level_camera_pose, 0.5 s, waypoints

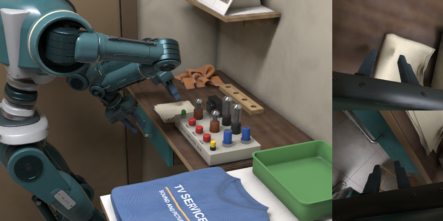R -105 786 1613, 58 80 15, 81 -57 -14, 29. L 25 713 1737, 46 88 11, 34 -6 -94, 45. Base. Camera 1567, 0 41 91, 100 1 0
R474697653558580515581443486029 L506678684546588511534494406045 B500500500

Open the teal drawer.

R471707675566572522568430523029
